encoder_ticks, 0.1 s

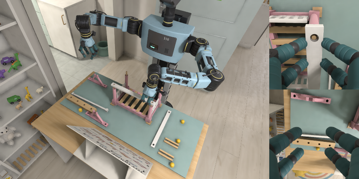R joints 100 74 -77 107 99 -110 -64, 423 -355 319, 0 0 -100, -15 99 0, 34, tips 19 -25 131, 19 25 131, -19 25 131, -19 -25 131. L joints 86 36 -80 100 89 -96 -116, 469 106 214, 0 -3 -100, 100 0 0, 17, tips 19 17 130, 19 -17 130, -19 -16 130, -19 17 130. Torso joints 699. Base. Camera 1044 308 961, -60 -31 -74, -50 86 5
3183,2890,1169,3261,3176,794,1320,34,19,-25,131,19,25,131,-19,25,131,-19,-25,131,3024,2454,1137,3188,3056,956,729,17,19,17,130,19,-17,130,-19,-16,130,-19,17,130,699,0,0,2048

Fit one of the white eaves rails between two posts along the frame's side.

3183,2890,1169,3261,3176,794,1321,34,19,-26,132,19,25,131,-19,25,132,-19,-25,132,3004,2456,1126,3191,3038,976,728,2,19,-7,118,19,21,107,-19,20,108,-19,-19,108,699,0,0,2048
